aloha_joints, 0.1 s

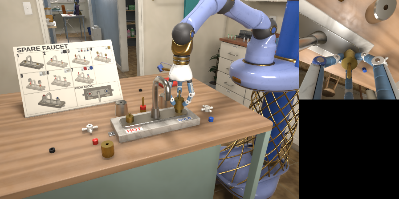R joints -3 62 33 58 -32 67 -147, 644 189 925, 1 0 -100, -100 -1 -1, 32, tips 0 -23 146, 21 12 146, -21 11 147. Torso joints 579. Base. Camera 1047 881 1290, -34 -84 -41, -93 38 -1
[-0.048, 1.082, 0.581, 1.014, -0.553, 1.174, -2.573, 0.22, 0.000, -0.023, 0.146, 0.021, 0.012, 0.146, -0.021, 0.011, 0.147, 0.579, 0.000, 0.000, 0.000]

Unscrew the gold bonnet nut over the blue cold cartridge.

[-0.045, 1.080, 0.586, 1.022, -0.562, 1.171, -2.606, 0.12, 0.000, -0.011, 0.141, 0.008, 0.004, 0.139, -0.003, 0.004, 0.139, 0.579, 0.000, 0.000, 0.000]
